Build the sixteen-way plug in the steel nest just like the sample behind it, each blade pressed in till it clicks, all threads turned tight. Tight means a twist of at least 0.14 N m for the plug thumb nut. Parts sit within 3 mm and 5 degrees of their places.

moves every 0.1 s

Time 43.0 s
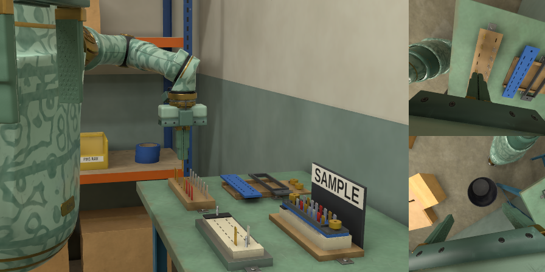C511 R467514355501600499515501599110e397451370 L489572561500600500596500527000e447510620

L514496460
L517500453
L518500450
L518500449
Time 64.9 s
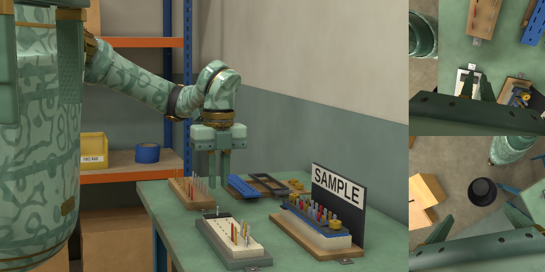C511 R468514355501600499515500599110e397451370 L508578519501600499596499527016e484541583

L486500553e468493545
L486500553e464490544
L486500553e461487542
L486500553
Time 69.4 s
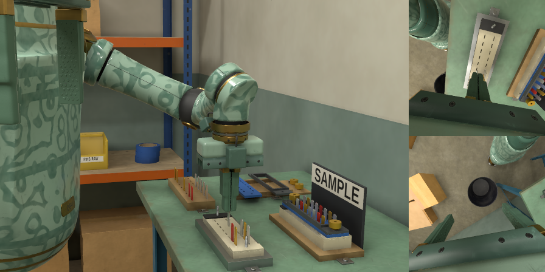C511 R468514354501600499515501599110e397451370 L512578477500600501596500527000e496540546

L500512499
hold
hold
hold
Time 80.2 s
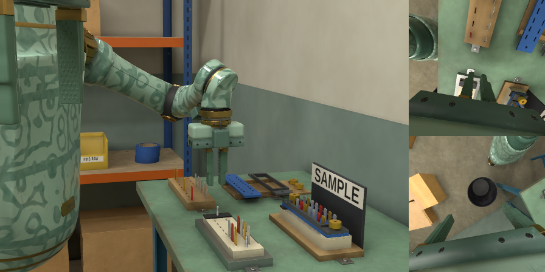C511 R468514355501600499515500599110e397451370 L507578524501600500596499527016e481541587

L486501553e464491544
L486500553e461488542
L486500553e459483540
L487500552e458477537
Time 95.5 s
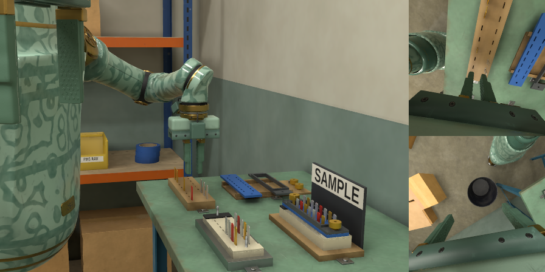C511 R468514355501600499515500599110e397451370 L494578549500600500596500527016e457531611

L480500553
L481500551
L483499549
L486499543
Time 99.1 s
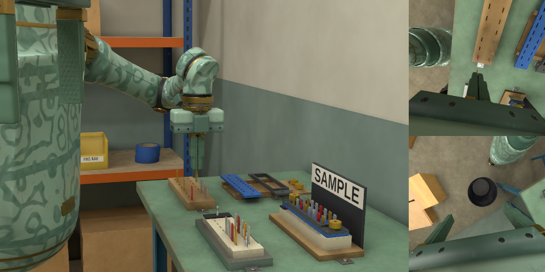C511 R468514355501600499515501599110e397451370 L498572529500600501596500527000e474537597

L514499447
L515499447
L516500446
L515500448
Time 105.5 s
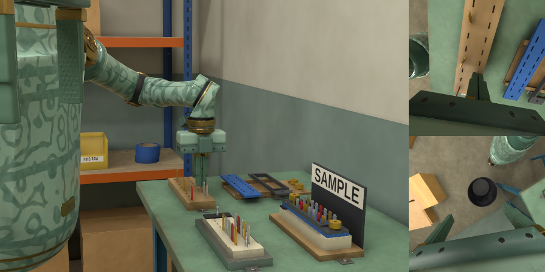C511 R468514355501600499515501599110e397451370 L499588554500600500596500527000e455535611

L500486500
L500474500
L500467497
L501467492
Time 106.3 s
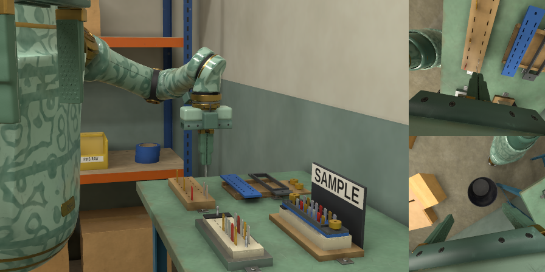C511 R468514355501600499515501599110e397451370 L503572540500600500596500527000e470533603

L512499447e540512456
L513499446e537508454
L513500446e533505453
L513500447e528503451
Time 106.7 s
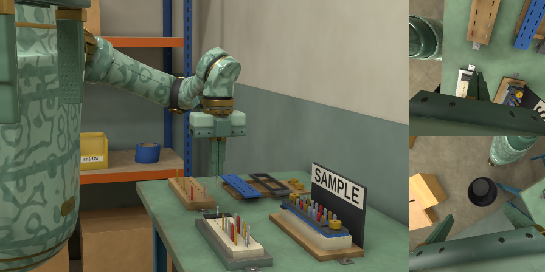C511 R468514355501600499515501599110e397451370 L509572517500600501596500527000e487536583

L512500449e523503452
L511502452e517504455
L509511461e508511462
L507519472e499519471
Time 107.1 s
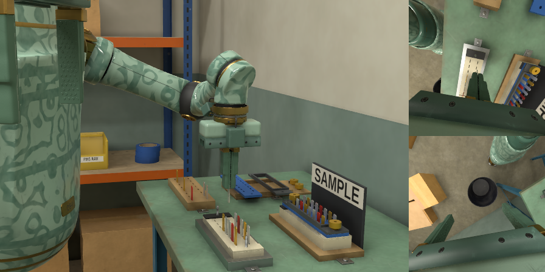C511 R468514354501600499515501599110e397451370 L513574496500600501596500527000e495538563

L504522485
L501519495
L500512500
hold
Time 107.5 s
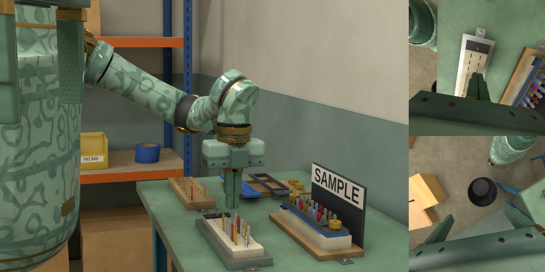C511 R468514355501600499515501599110e397451370 L514581492500600500596500527000e492545559

hold
hold
L500501500
L500502500
L499503500
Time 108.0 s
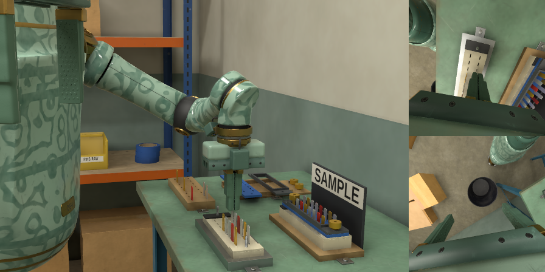C511 R468514355501600499515501599110e397451370 L515582492500600500596500527000e492545559

L499504500
hold
hold
hold
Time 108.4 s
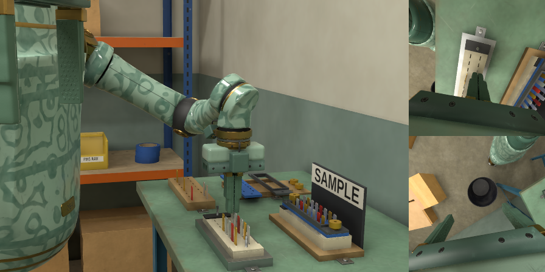C511 R468514355501600499515501599110e397451370 L514583492500600500596500527000e491546559

L500504500
L500508500
L499511500
L499511501
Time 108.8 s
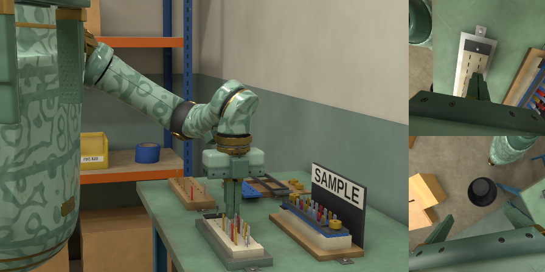C511 R468514355501600499515501599110e397451370 L514586492500600500596500527001e490548558

L499508501
hold
L500504501
L500501501501500501515
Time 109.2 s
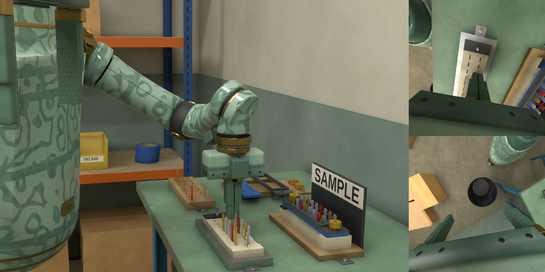C511 R468514354501600499515501599110e397451370 L514586492500600500596500527003e490548558

hold
L499499500
Le497503499
L500497500
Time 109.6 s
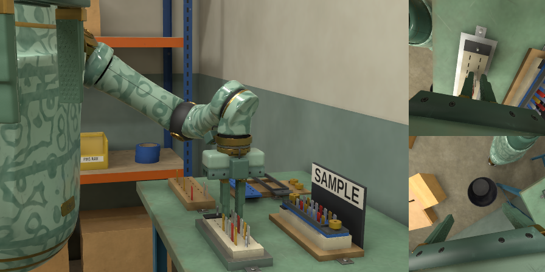C511 R468514354501600499515501599110e397451370 L514586492500600500596500527016e490549558

L499489501
L498480503
L495480512
L490486523
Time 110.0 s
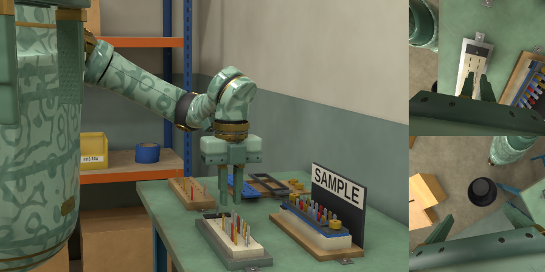C511 R468514354501600499515501599110e397451370 L513579496500600500596500527016e492544561

L484492536
L480497545e483499545
L478500549e476501548
L477501550e472498548
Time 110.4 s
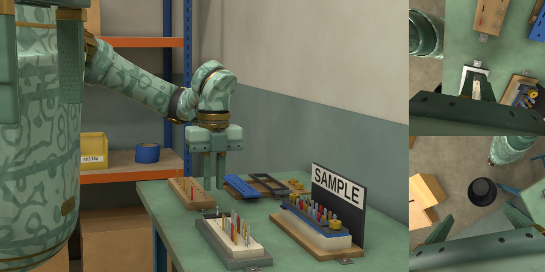C511 R468514355501600499515500599110e397451370 L505578515500600500596500527016e486542579

L477500550e468495548
L478500549
L481502542
L485505534
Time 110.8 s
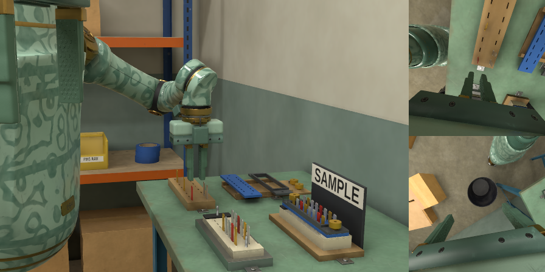C511 R468514355501600499515501599110e397451370 L496578534500600500596500527016e471539599

L491513522
L495521512
L498521505500500500500
L500515501e492512498
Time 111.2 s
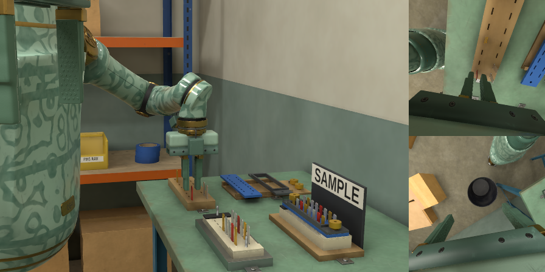C511 R468514355501600499515501599110e397451370 L494586539500600500596500527016e463541604

L500508500
hold
hold
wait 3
L500499499
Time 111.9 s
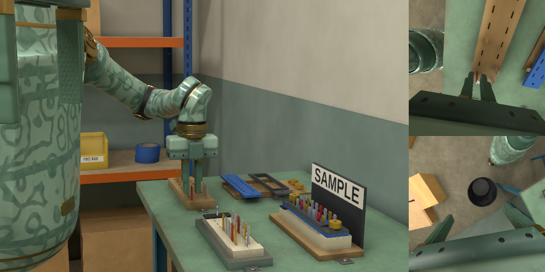C511 R468514355501600499515501599110e397451370 L494588539500600500596500527016e462543603

hold
hold
hold
L499499500500500500485
hold
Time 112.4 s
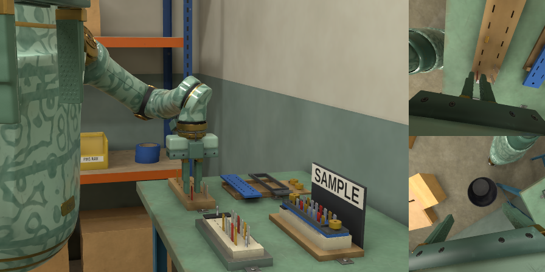C511 R468514355501600499515501599110e397451370 L494587539500600500596500527001e462543603

hold
hold
L500493500
L500480500
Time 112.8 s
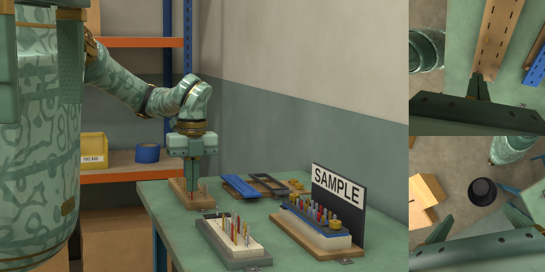C511 R468514355501600499515501599110e397451370 L494585539500600500596500527001e463542603

L500470499
L500466497
L503472488
L508484475
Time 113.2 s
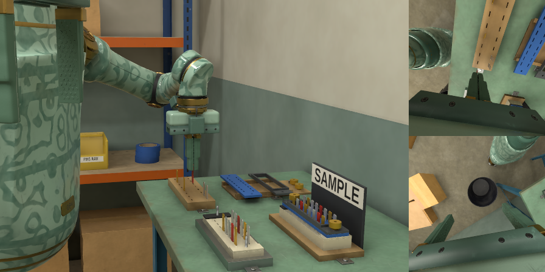C511 R468514355501600499515501599110e397451370 L495573536500600500596500527001e470534602

L512493462
L514497453e537508457
L515499449e535508452
L515500448e531505450
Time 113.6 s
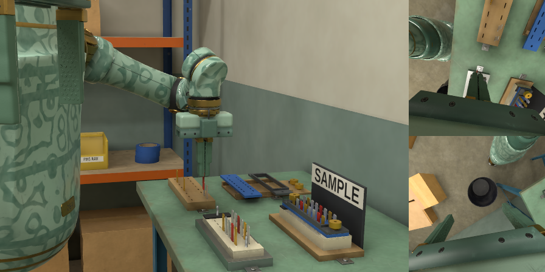C511 R468514355500600499515501599110e397451370 L502571514500600500596500527001e485536585

L515500448e526503450
L515500450e520503452
L513506458e511508459
L509516468e501517468
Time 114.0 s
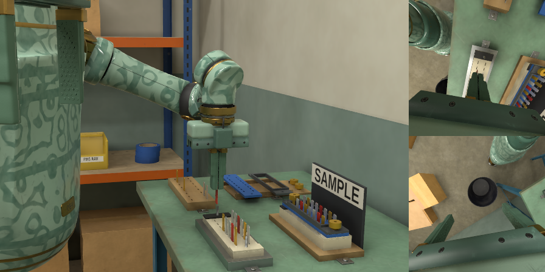C511 R468514354501600499515501599110e397451370 L508573494500600501596500527001e495538564

L506522479
L503522490
L501516498
L500507501
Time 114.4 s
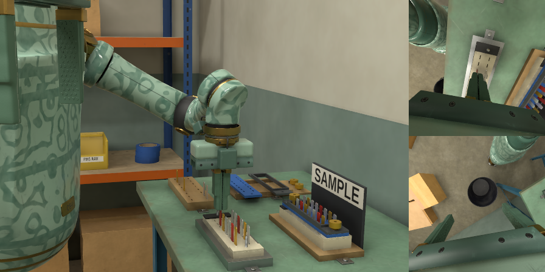C511 R468514354501600499515501599110e397451370 L509581490500600500596500527001e492545558

hold
hold
hold
L499501500
L499503500
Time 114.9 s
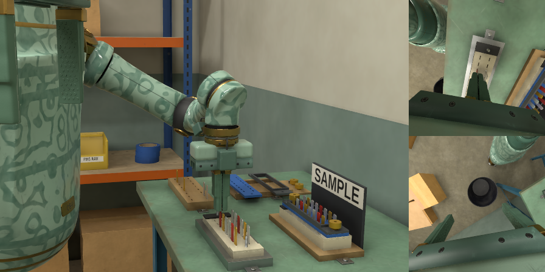C511 R468514355501600499515501599110e397451370 L509581490500600500596500527001e492546558

L500504500
L500504500
hold
hold
hold
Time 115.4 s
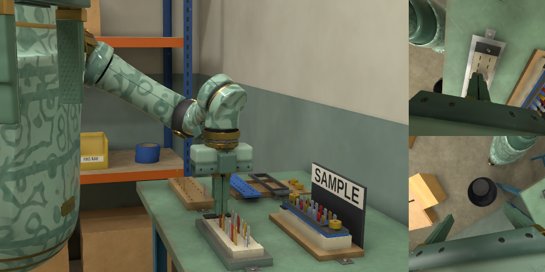C511 R468514355501600499515501599110e397451370 L509583490500600500596500527001e491547558

L499504500
L500508500
L500511500
L500511501
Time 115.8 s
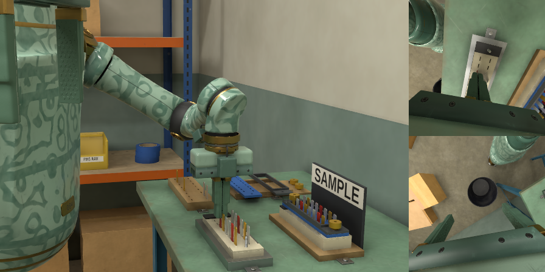C511 R467514355501600499515501599110e397451370 L509585490500600500596500527001e490549558

L499512501
Le494510498
L499507501
L499504501500500501515
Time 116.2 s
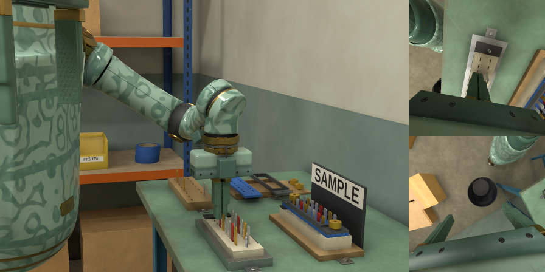C511 R467514354501600499515501599110e397451370 L509585490500600500596500527001e490549558

L500503501
hold
hold
L499497500
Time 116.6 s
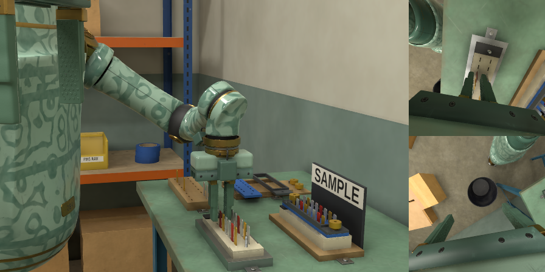C511 R468514355501600499515501599110e397451370 L509586490500600500596500527016e489550558

L499487501
L499478504
L496480514
L492487526e499490525
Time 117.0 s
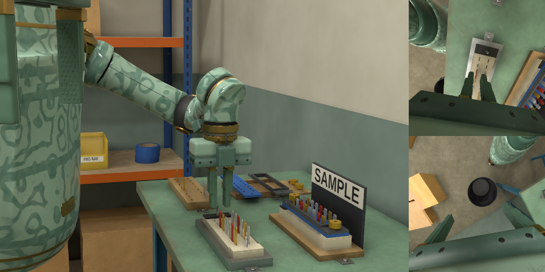C511 R468514354501600499515501599110e397451370 L508580491500600500596500527016e492544561

L488493539e490495537
L486497548e483497546
L484500553e476498550
L484501554e470497550
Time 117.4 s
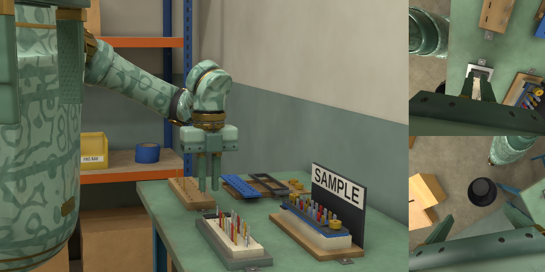C511 R468514355501600499515500599110e397451370 L502578512500600499596500527016e485543580

L484500554e466494548
L483500554e462491547
L484500554e458487545
L484500554e454481543
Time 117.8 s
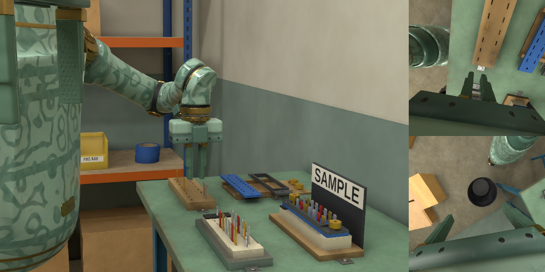C511 R468514355501600499515500599110e397451370 L496577535500600499596500527016e468539601

L484501554
L484501553
L485500551
L486499547
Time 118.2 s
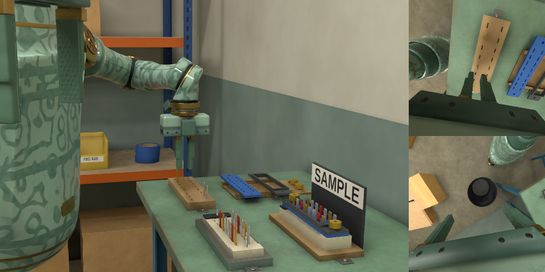C511 R468514355501600499515500599110e397451370 L489578559500600499596500527016e447520618

L488499541
L491500536e485424496
L493508528
L496518517
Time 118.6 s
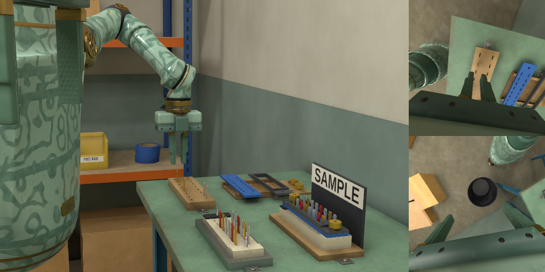C511 R468514354501600499515501599110e397451370 L485580574500600500596500527016e440488619

L498522508
L499518502
L499510500
hold
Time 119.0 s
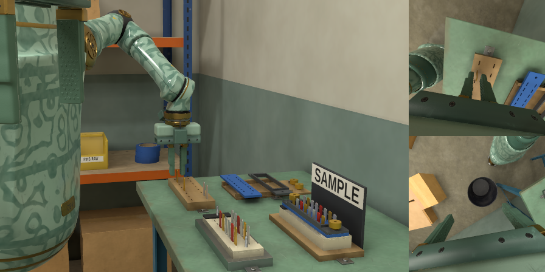C511 R468514355501600499515501599110e397451370 L484587577500600500596500527016e441493620

hold
L500500500
L500500500500500500484
hold
